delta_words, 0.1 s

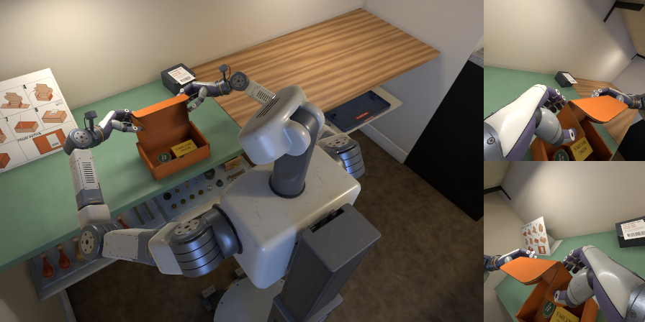R -190 842 970, -64 41 -65, -71 0 71, 48, tips 15 15 124, 21 78 125, 4 78 125, -12 79 122, -27 80 110. L -348 843 867, 86 40 32, 35 0 -94, 48, tips 15 -15 124, 21 -77 125, 4 -78 125, -12 -78 122, -28 -80 109. Base. Camera 1873, 2 77 64, 100 -3 0

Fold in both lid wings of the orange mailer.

R down 1 near 1 close 2t501502500i500500500m500501500r500500500l500500500 L right 1 down 1 near 1 tipaway 0 close 1t502499500i500500500m500500500r500500500l500500500 B500500500
